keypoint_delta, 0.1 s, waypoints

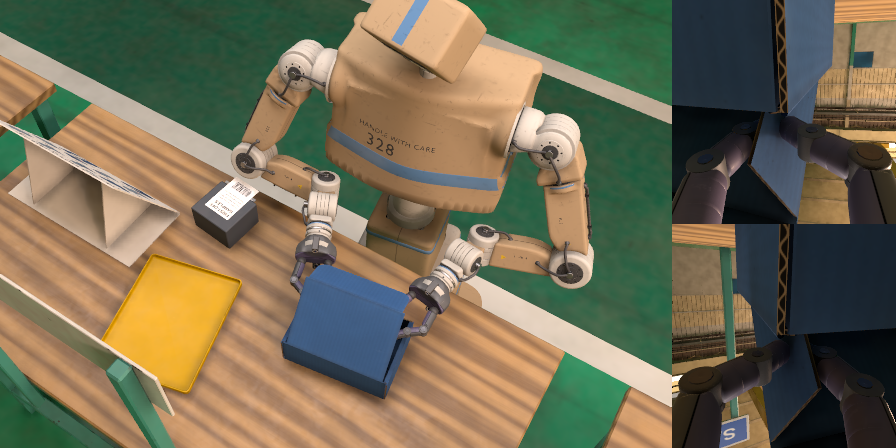R -55 1370 781, -11 11 -99, 99 -1 -11, 0, tips 0 -3 143, 0 9 148. L 130 1369 700, -66 10 -74, 74 1 -67, 0, tips 0 4 143, 0 -8 148. Base. Camera 2333, 0 81 58, 100 0 0

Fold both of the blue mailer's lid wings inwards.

R500516504500494499509494499t500518489i500461471 L503516502495495504496496504t500479488i500537474 B501500500
